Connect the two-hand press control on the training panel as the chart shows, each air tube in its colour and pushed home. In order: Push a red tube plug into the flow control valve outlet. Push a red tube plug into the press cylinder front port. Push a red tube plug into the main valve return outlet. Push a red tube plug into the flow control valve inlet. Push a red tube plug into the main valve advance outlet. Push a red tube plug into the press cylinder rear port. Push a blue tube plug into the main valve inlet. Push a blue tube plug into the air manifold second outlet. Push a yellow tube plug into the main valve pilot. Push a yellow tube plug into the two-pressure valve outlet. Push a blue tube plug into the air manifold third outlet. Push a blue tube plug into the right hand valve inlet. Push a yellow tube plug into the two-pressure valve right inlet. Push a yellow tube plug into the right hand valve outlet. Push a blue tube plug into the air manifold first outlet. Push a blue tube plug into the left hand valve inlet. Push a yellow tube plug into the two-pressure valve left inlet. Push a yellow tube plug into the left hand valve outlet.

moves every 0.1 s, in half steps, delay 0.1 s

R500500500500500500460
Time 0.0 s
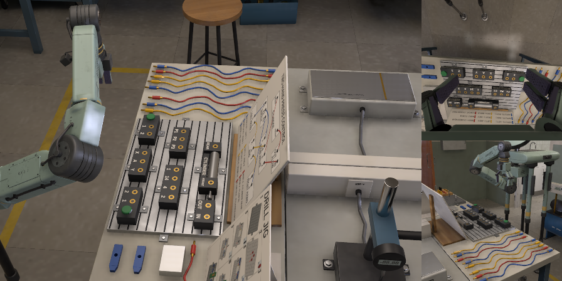C543 R423741553500600500503500600120e423721473

R505502493500510500460
R512504483500524500460
R522508467500548497460
R533512452500574497460
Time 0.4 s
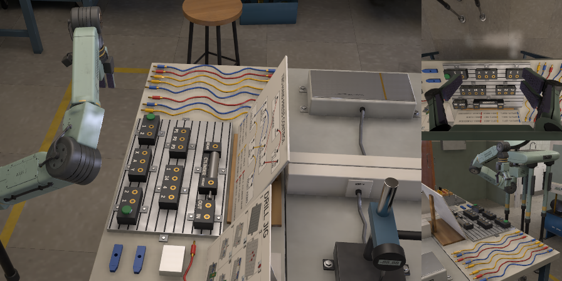C543 R425742550501600500522500598103e421720468

R543514439500592497460
R546516434499598496460e463488439
R547518431497602497460e471498446
R545516432497604497460e470498454
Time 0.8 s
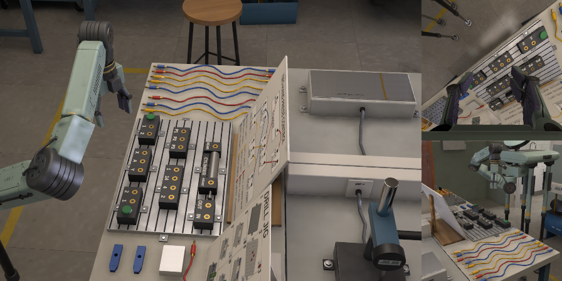C543 R435745536503600498581499559066e413718455

R547516431497604497460e478506461
R545516432495602497463e477500465
R545518432494602499500e483504470
R545516432494602499500e484504474
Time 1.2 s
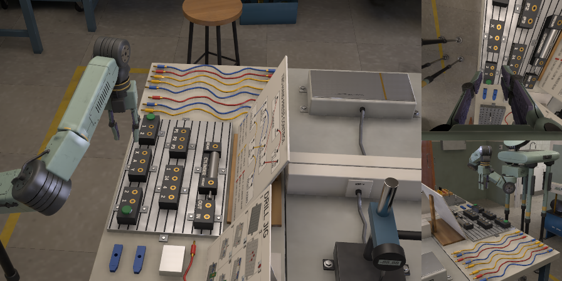C543 R445749521501600493599498485030e409719448

R547518431494604499500e480498475
R546516434496600501500e488506479
R545516432496604501500e489506480
R545518435496602501500
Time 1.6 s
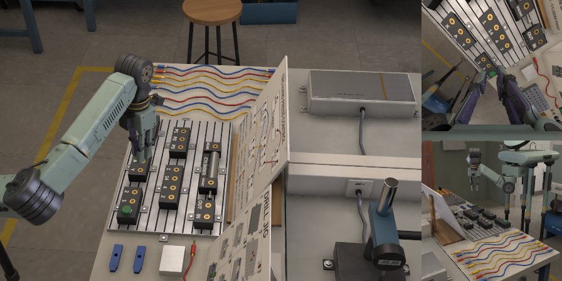C543 R455753506494599492559497419020e406720443

R545516435496600501500e493508485
R546518434497602503500e499518483
R546524436498602504500
R546528439498604504500
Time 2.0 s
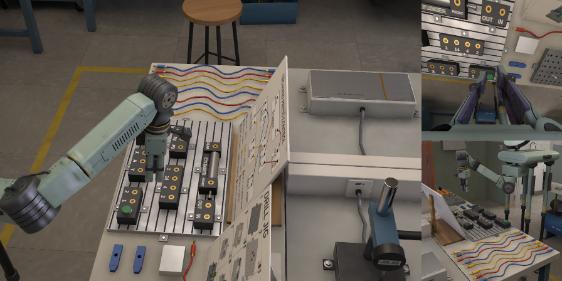C543 R465757491487599498487496401020e404721440

R544532443500602503500e499520483
R546540449500602503500e504532479
R547550454500604503500e499526480
R544552456500604503500
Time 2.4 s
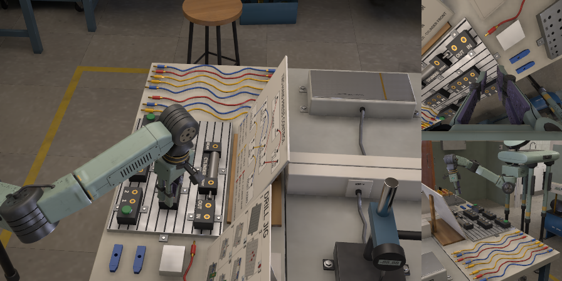C543 R475766480486599509421494439020e404726436

R543554457501596502500e497532474
R545556458504588502500e501540473
R541548464503568500500e500530482
R528532474500544500500
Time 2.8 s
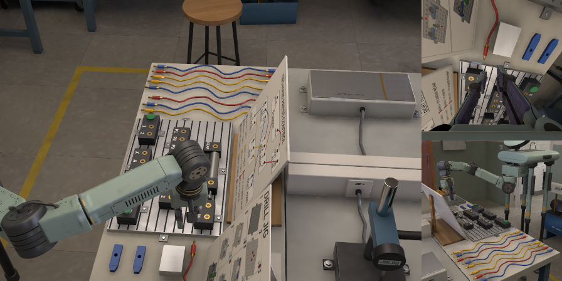C543 R484777471493598518400493498020e404733432

R516518485500524500500
hold
R502502499
hold
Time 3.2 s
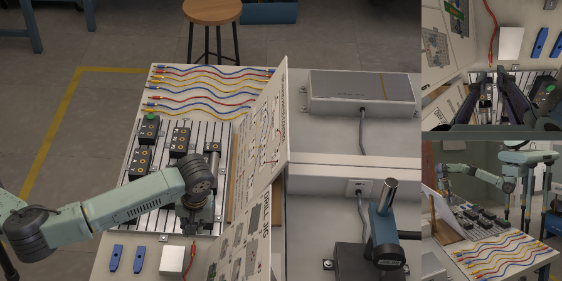C543 R486779469494598519401493509020e405734431

hold
R499510496
R501522489502500499500
R503538482
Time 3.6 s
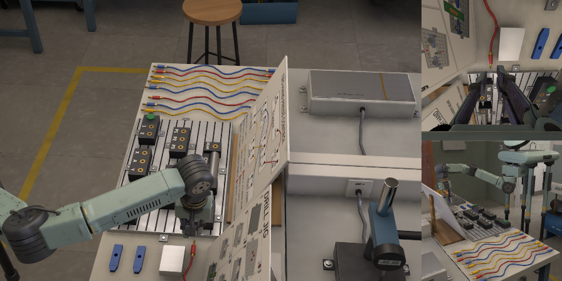C543 R486782468495598519401493509020e404735430

R502548480
R500550482500502500500
R500546487
R499542493
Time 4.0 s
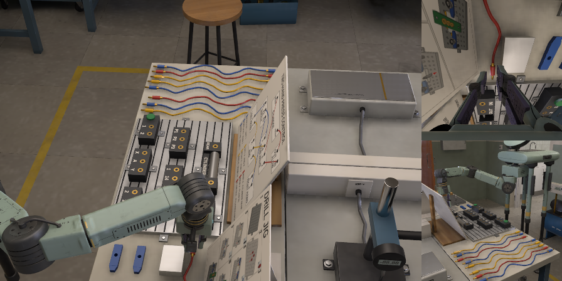C543 R487792464495598519401493509020e403740427

R499534498
R498526501
R498522501
R497516500
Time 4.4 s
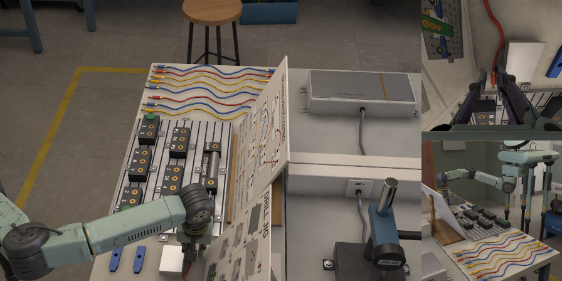C543 R486799464495598519401493509020e403742426

R499508498
R500504500
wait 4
R500504500500500500480
hold
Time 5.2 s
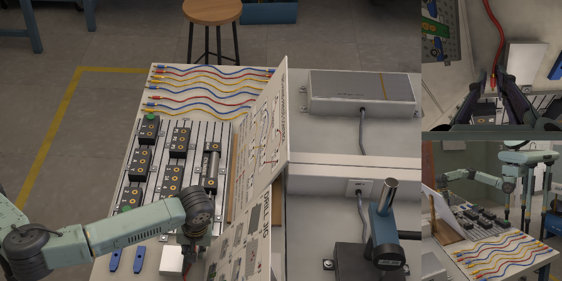C543 R486799464495598519401493509020e403743426

hold
R502504499
hold
hold
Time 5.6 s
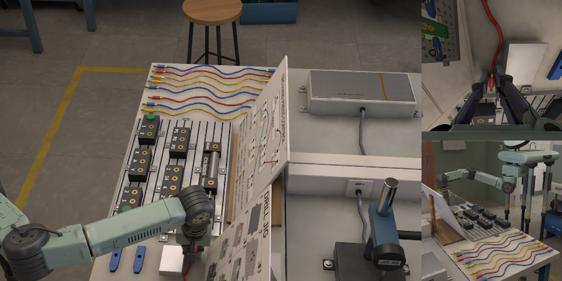C543 R486799464495598519401493510012e403743426

hold
hold
R503498500
R503488500
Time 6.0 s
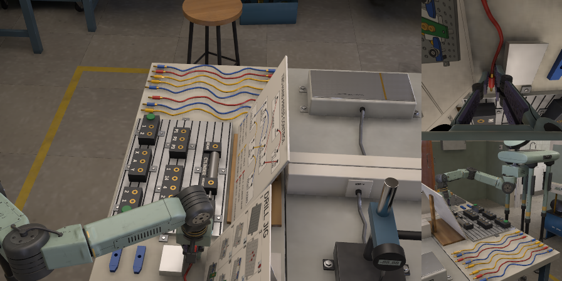C543 R486799464495598519401493510012e403743426

R501468504500494500500
R498446510500484500500
R492432519499468498500
R488426530495452497500
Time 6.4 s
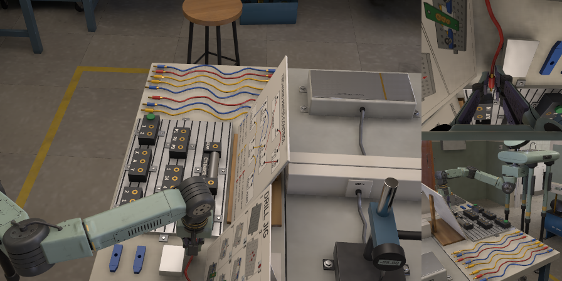C543 R486789466493598518400494497012e404739428

R484428537485442494500
R482438541474440490500
R483452542463442484500e499456527
R483466542458446477500e497472515
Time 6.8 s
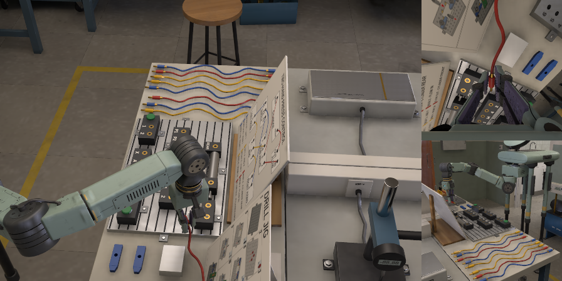C543 R482776475497600497410496456012e405729434

R481476546455450470500e495488504
R481482549458452465500e493494498
R480488555461452462500e495508491
R482490556466450458500e494508489
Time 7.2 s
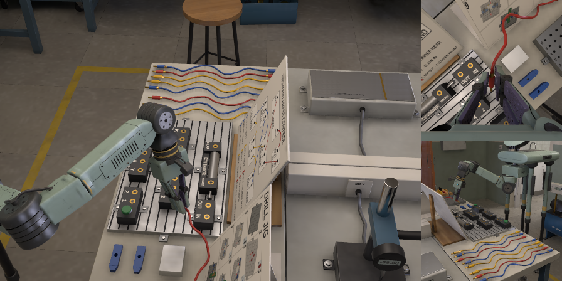C543 R478771486529591470433497426012e404728434

R484492557468450454500e495520481
R486492553472450450500e489520478
R498496545477452447500e490534472
R512498537480456444500e491548466
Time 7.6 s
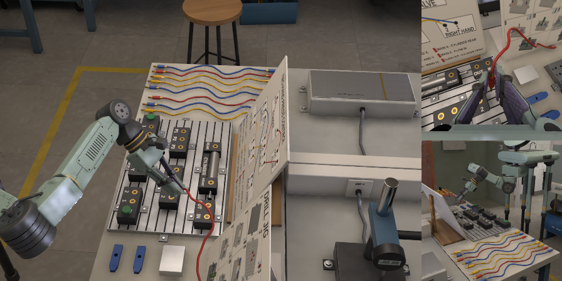C543 R476770497571565472464498407012e402732429

R529508523484466446500e493546472
R549516509487478443500
R560526500489486449500
R561534496495494465500e519528505
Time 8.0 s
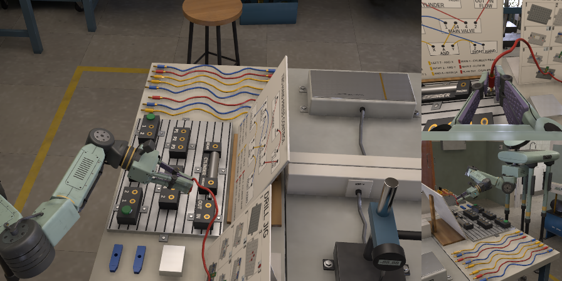C543 R485773500594530482481499402012e402741425

R551534492498498478500e518514509
R532526492e511506507
R516516495
hold
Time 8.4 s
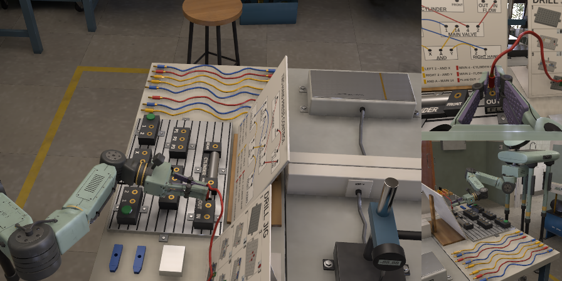C543 R492778500596520483483500402012e405744427

hold
R500500497
hold
hold
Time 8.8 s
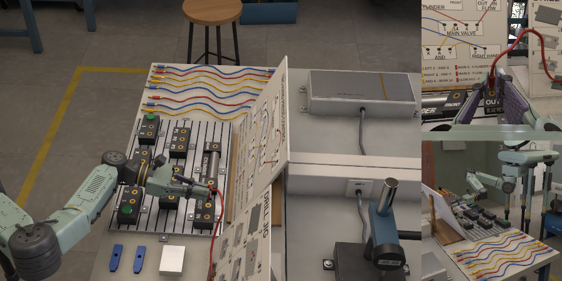C543 R492779499596521483482500402012e405744427

hold
hold
hold
R500506500497500497500
R500512500493502495500
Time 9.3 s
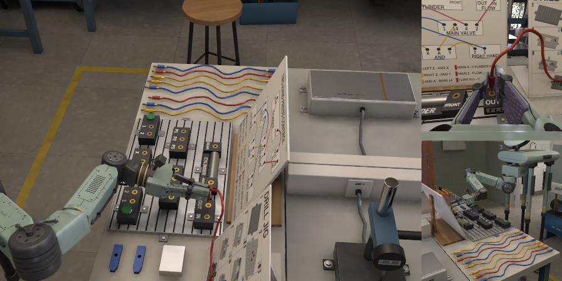C543 R492779499596520482482499402012e405744427

R500516500e509492511
R500516500e504478512
R500516500e503472513
R500516500e503474513
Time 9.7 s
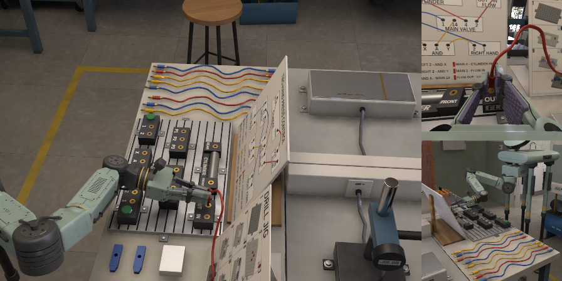C543 R492782499597518481481498402012e407741430

Re502480512
hold
hold
hold
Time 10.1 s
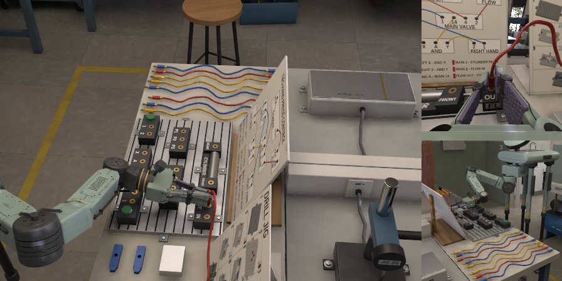C543 R492783499597518481481498402012e407738431

R500506500
R503518500e504478515
R503528500e507458528
R503526500e506468523
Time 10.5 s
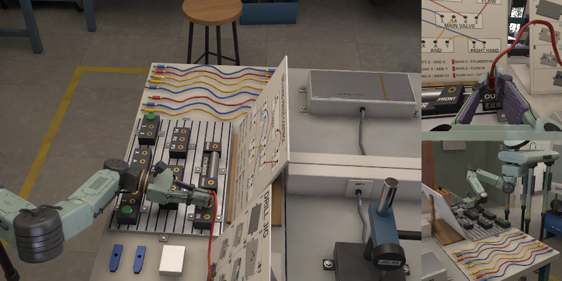C543 R492784499597516481481498402012e408734434

R502522499
R500508500
R499502498e498512491
Re500514490
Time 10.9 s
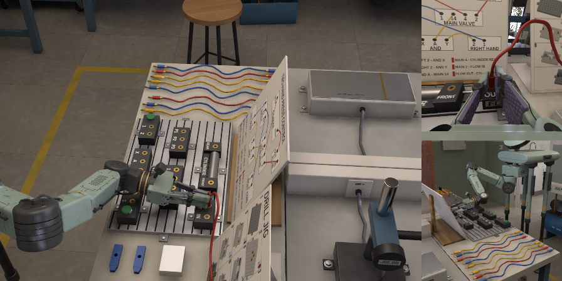C543 R492785499597517481481498402012e407733435

R500500500
hold
hold
R500500500500500500510
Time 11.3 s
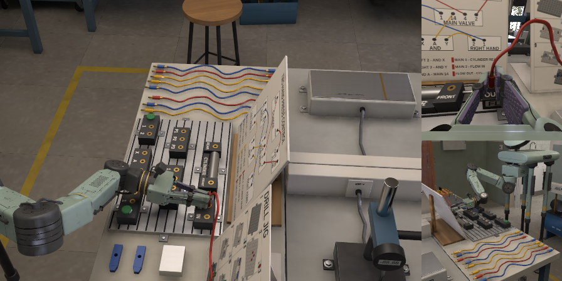C543 R492785499597518481481498402012e407734434

R500500500500500500508
hold
hold
R496498501
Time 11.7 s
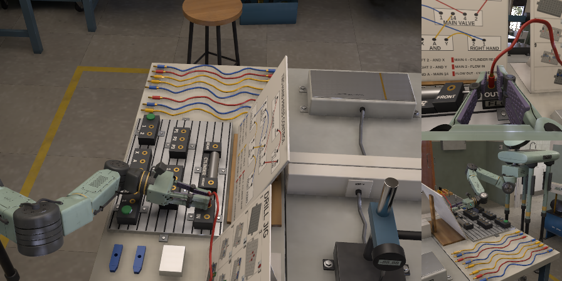C543 R492785499597518481481498402020e407734434

R487492503e495508491
R471482503497500505500e486512480
R454468504493498511500e475512469
R440462492488494523500e450512451
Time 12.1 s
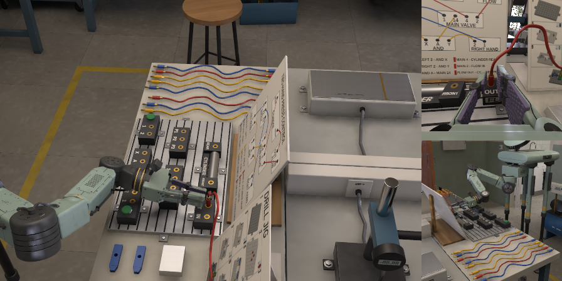C543 R486781500596521481482494402020e404735430

R435462468480488539500e417516431
R444472437474482547500e390520419
R459486409471476550500e374522425
R473498388470476548500e371506443
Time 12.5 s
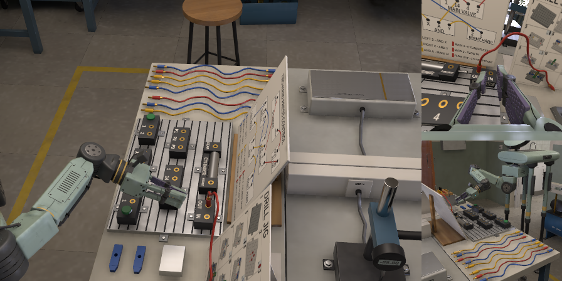C543 R474776487586549486500473404020e382739414

R481504379467478542500
R485506378465480536500e415502479
R489512380463484533500e438512481
R497520376461482524500e445514486
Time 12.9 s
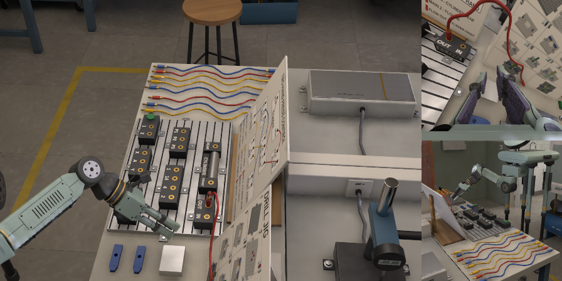C543 R471777461571568482524453415020e362739408

R505528383465478511500e439520485
R512536385467474501500
R518542390471472493500
R517536414478478489500
